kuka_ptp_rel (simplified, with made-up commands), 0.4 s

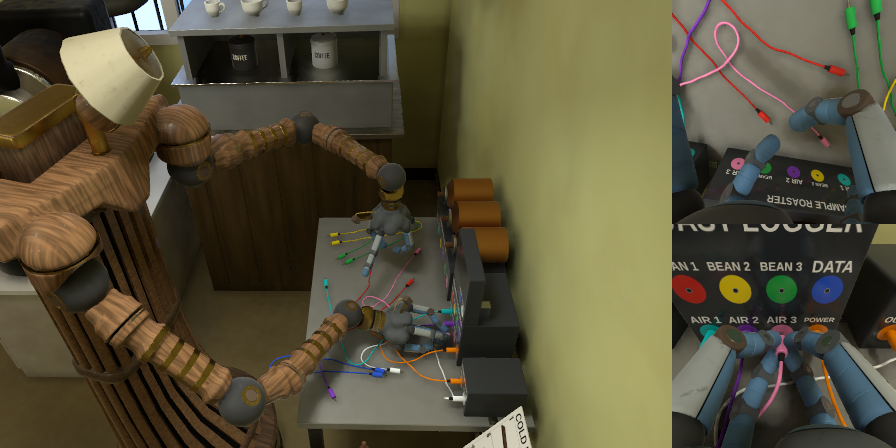R joints 9 54 -94 81 -19 -60 -137, 834 200 48, 92 25 -32, -3 -75 -67, 9, tips 0 -18 179, 14 -1 179, 0 10 179, -14 -1 178. L joints 71 80 -91 108 80 -92 21, 622 430 132, 0 0 -100, -96 28 0, 22, tips 0 21 163, 146 0 157, 0 -21 162, -146 0 158. Torso joints 351. Base. Camera 921 -841 1328, -27 72 -64, 95 32 -5

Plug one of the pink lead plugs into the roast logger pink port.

R: PTP_REL {A1 -0.82, A2 0.02, A3 0.29, A4 -1.91, A5 -0.24, A6 1.11, A7 0.68}
R: GRIP(0.0)
R: SET_ring({ring_x -1.1, ring_y -0.1, ring_z 1.1})
L: PTP_REL {A1 -0.02, A2 -0.01, A3 -0.01, A4 -0.06, A5 0.00, A6 0.01, A7 -0.03}
L: GRIP(22.4)
